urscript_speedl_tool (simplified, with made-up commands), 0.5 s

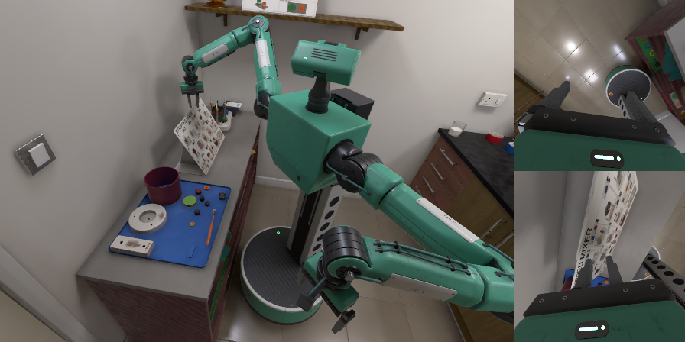R -300 577 1241, 1 100 1, 95 -1 32, 27. L 182 587 248, 0 100 0, -52 0 85, 110. Base. Camera 900, 4 63 77, 100 -7 0

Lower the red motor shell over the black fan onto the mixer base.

right: speedl(in_tool([-0.218, -0.163, 0.008, 0.01, 0.01, -0.46]), a=5)
right: rq_move(193)
left: speedl(in_tool([0.001, 0.000, 0.000, 0.00, 0.00, 0.00]), a=5)
left: rq_move(0)
set_base([0.000, 0.000, 0.000])
